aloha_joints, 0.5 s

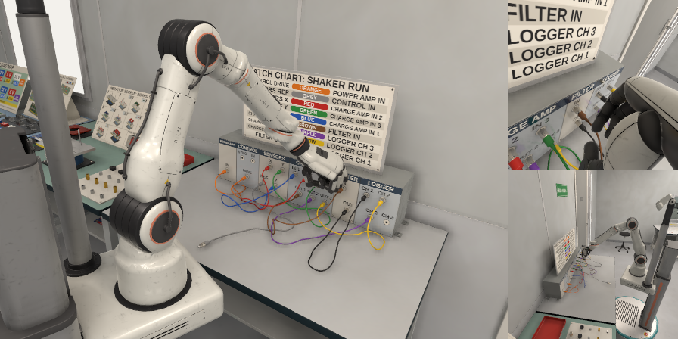R joints -15 16 115 -73 34 111, 687 90 144, 25 18 -95, 69 -72 5, 6, tips 24 47 155, 25 87 157, 9 61 105, -14 57 94, -30 56 84. Torso joints 501. Base. Camera -153 -669 705, 53 74 -41, 82 -58 3
[-0.269, 0.285, 2.002, -1.280, 0.596, 1.939, 0.05, 0.024, 0.047, 0.155, 0.025, 0.087, 0.157, 0.009, 0.061, 0.105, -0.014, 0.057, 0.094, -0.030, 0.056, 0.084, 0.501, 0.000, 0.000, 0.000]

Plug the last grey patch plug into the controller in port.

[-0.151, 0.093, 2.270, -1.440, -0.053, 1.832, 0.04, 0.024, 0.047, 0.155, 0.025, 0.088, 0.157, 0.009, 0.061, 0.105, -0.014, 0.057, 0.093, -0.030, 0.055, 0.084, 0.501, 0.000, 0.000, 0.000]
